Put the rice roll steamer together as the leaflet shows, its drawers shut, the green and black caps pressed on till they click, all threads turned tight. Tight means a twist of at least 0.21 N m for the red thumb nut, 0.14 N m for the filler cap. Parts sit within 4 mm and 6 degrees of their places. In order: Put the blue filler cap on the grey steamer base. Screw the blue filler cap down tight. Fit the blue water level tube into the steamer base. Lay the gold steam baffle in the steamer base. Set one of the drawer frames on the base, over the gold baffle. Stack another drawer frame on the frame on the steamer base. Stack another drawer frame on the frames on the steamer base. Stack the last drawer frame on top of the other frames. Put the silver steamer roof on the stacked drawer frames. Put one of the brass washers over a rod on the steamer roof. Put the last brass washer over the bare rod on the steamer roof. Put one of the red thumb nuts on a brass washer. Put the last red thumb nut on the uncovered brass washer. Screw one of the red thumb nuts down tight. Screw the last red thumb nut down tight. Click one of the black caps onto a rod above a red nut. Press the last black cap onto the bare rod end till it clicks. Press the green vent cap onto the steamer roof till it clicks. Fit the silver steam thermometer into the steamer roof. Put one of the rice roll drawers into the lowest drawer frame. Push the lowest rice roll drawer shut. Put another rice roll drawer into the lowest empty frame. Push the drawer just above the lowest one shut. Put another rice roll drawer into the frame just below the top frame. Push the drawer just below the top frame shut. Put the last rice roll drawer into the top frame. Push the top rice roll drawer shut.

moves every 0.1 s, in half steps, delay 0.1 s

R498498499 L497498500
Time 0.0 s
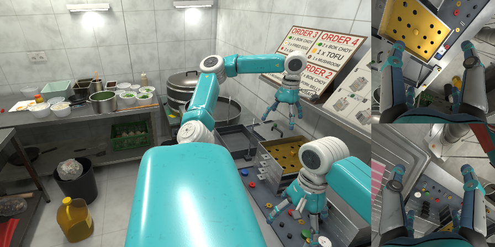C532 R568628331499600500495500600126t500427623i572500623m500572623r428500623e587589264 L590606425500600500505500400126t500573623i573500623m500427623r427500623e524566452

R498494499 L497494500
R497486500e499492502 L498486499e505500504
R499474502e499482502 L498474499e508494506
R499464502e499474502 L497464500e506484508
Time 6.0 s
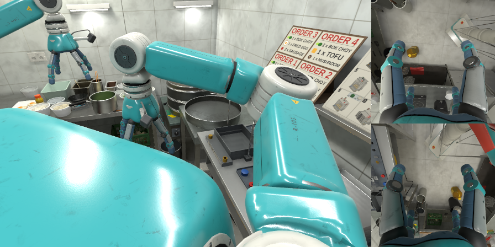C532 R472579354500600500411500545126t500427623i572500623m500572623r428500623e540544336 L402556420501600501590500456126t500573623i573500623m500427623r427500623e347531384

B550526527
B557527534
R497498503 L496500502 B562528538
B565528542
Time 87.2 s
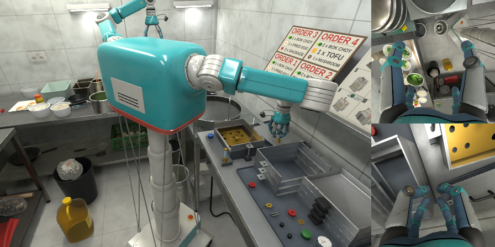C532 R608648455499600499568501574023t500482623i519500623m500519623r482500623e593566389 L448556599500600500576500435126t500573623i573500623m500427623r427500623e384532577

R506520471501474498500
R503524484500486500500
hold
hold
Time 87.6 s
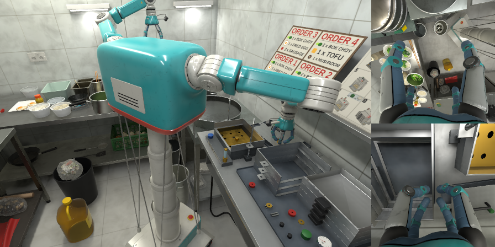C532 R609652449500600500554500584023t500482623i519500623m500519623r482500623e592566387 L448556599500600500576500435126t500573623i573500623m500427623r427500623e384532577

hold
R498502499
R498510499498500499500
R498522499
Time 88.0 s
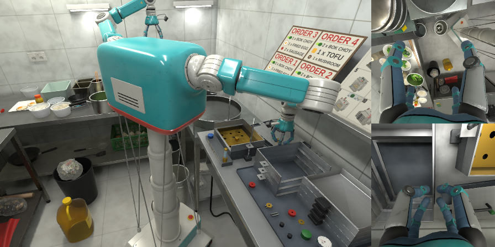C532 R609653449500600500554500584023t500482623i519500623m500519623r482500623e592567387 L448556599500600500576500435126t500573623i573500623m500427623r427500623e384532577

R499528502
R499530502
R498528499
R498522499
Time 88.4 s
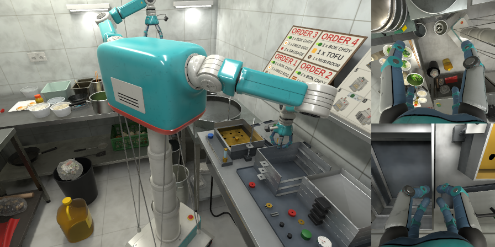C532 R609659450500600499554501584023t500482623i519500623m500519623r482500623e592571389 L448556599500600500576500435126t500573623i573500623m500427623r427500623e384532577

R498514499
R498506499
hold
hold
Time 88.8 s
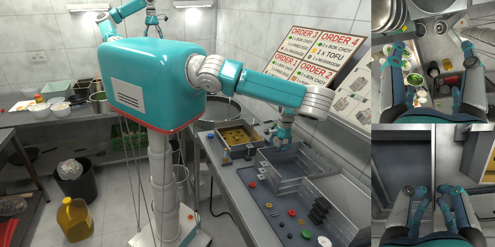C532 R609662450500600499554501584023t500482623i519500623m500519623r482500623e592573390 L448556599500600500576500435126t500573623i573500623m500427623r427500623e384532577

Rt500504500i496500500m500496500r504500500
Rt500505500m500495500r505500500
Rt500505500i495500500m500495500
Rt500505500i495500500m500495500r505500500
Rt500505500i495500500m500495500r505500500
Rt500505500i495500500m500495500r505500500
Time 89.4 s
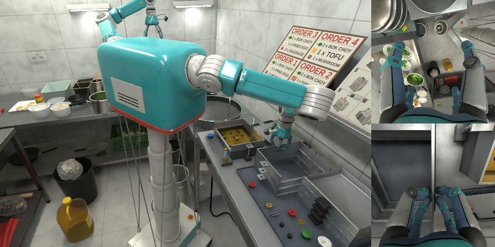C532 R609662450500600499554501584013t500487623i514500623m500514623r487500623e592573390 L448556599500600500576500435126t500573623i573500623m500427623r427500623e384532577

Rt500501500i495500500m500494500r505500500
R500498500t500502499i498500499m500498499r502500499
Rt500514492i482500488m500481488r519500488
Rt500525481i468500472m500467471r533500471
Rt500531473i462500460m500461458r539500458
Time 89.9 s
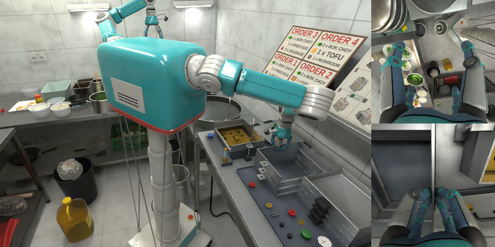C532 R609662450500600499554501584005t500491623i510500623m500509623r491500623e592573390 L448556599500600500576500435126t500573623i573500623m500427623r427500623e384532577

Rt500529474i463500462m500462460r538500460
Rt500524481i467500471m500467469r533500469
Rt500520485i471500477m500470475r530500475
hold
Rt500521485
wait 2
R498468499
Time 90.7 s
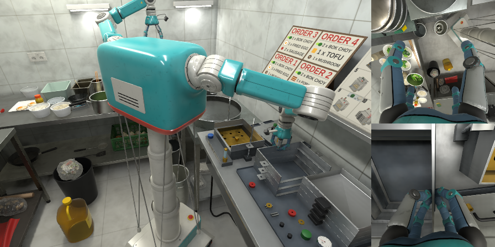C532 R609662450500600500554500584003t500493622i509500622m500508622r492500622e592573390 L448556599500600500576500435126t500573623i573500623m500427623r427500623e384532577

R498438499
R497420500500502500500
R492410504499506502500t500524481i468500472m500467470r533500470
R484398507497514503500t500527478i465500467m500465465r535500465
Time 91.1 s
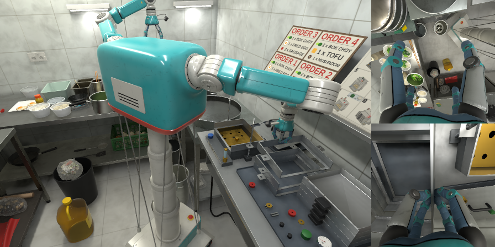C532 R608650450500600500555500583003t500492623i508500622m500508622r492500622e592567387 L448556599500600500576500435126t500573623i573500623m500427623r427500623e384532577

R475392511498520506500t500529474i463500462m500462460r538500460
R472394508499526507500t500529475
R475402505498530506500
R478420510496534505500e500466506
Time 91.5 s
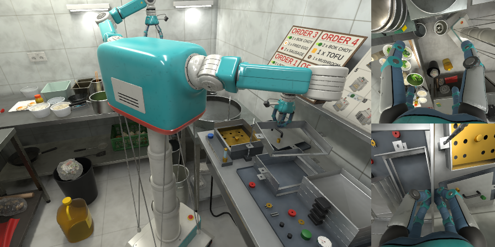C532 R603628452496600500568503573002t500493622i508500622m500508622r492500622e591556384 L448556599500600500576500435126t500573623i573500623m500427623r427500623e384532577

R482438521496536505500
R482454537497540503500
R480466554496548502500
R480472573494558498500
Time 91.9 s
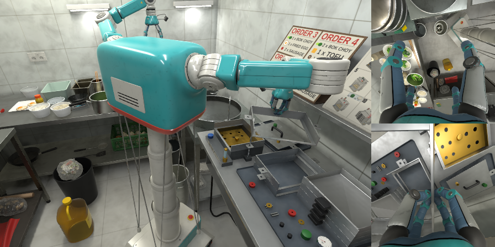C532 R599616458493600500586506550002t500493622i508500622m500508622r492500622e592551386 L448556599500600500576500435126t500573623i573500623m500427623r427500623e384531577

R482476587494566495500
R481480591494572495500
R481484591495572496500
R482486589497568495500e512514591
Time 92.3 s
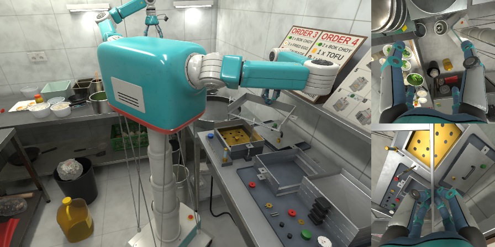C532 R595612477496600499600504502002t500493622i508500622m500508622r492500622e597558403 L448556599500600500576500435126t500573623i573500623m500427623r427500623e384531577

R483488582498564496500
R486494569500554497500
R488502555500544497500
R490512536501530498500
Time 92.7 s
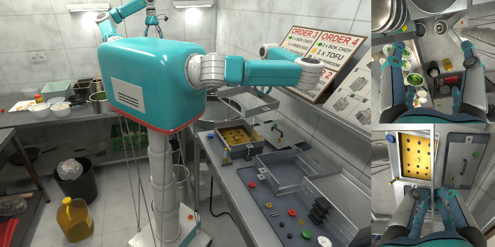C532 R592611494499600499591500459002t500493622i508500622m500508622r492500622e599561421 L448556600500600500576500435126t500573623i573500623m500427623r427500623e384531577

R495518522501518498500
R496512507500508500500
R497500500
hold
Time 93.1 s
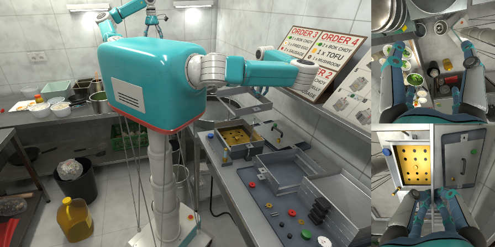C532 R592615498501600499585499448002t500493622i508500622m500508622r492500622e598564427 L448556599500600500576500435126t500573623i573500623m500427623r427500623e384531577

hold
R498514496500500503500
R500534494500502506500
R498546496
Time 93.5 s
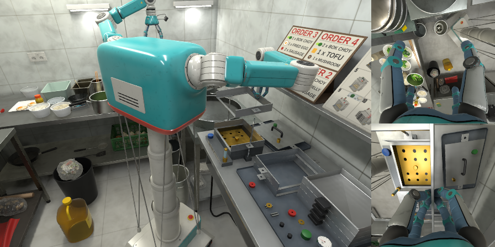C532 R592617498500600499585500448002t500493622i508500622m500508622r492500622e598565427 L448556599500600500576500435126t500573623i573500623m500427623r427500623e384531577

R498548496
R497550497
R497548497
R497544497
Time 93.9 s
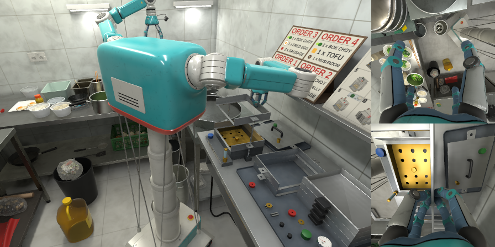C532 R592629498499600499585501447002t500493622i508500622m500508622r492500622e597571426 L448556599500600500576500435126t500573623i573500623m500427623r427500623e384531577

R497534497
R498518499
hold
hold
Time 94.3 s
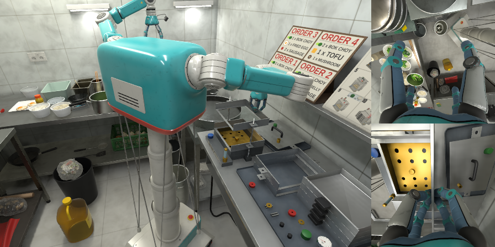C532 R592636498499600499585501447002t500493622i508500622m500508622r492500622e596575427 L448556599500600500576500435126t500573623i573500623m500427623r427500623e384531577

hold
R497520497
R497548497
R498566496500498503500
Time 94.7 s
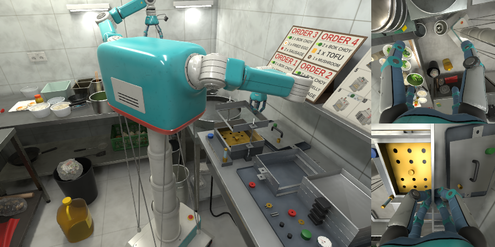C532 R591640498499600500585501447002t500493622i508500622m500508622r492500622e596576427 L448556599500600500576500435126t500573623i573500623m500427623r427500623e384531577

R500570497e489532507
R497566497e489528507
R498554496
R498528496
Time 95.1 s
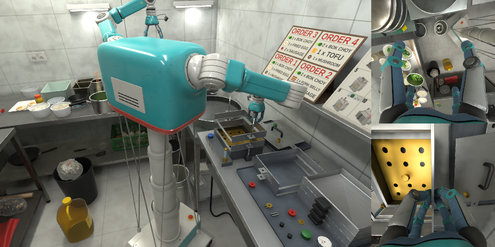C532 R591655498498600500585502447002t500493622i508500622m500508622r492500622e594583428 L448556599500600500576500435126t500573623i573500623m500427623r427500623e384531577

R498508496
R498500496
hold
R498498496
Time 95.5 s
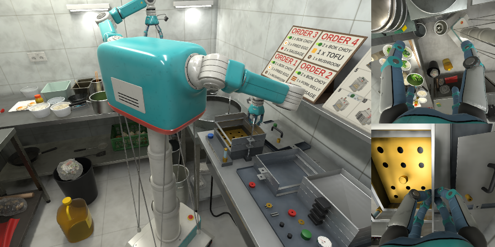C532 R591658498498600500585502447002t500493622i508500622m500508622r492500622e593585428 L448556599500600500576500435126t500573623i573500623m500427623r427500623e384531577

hold
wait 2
R498496496t500515490i478500485m500476483r523500483
Rt500499500i499500500m500499500r501500500
Rt500499500i501500500m500501500r499500500
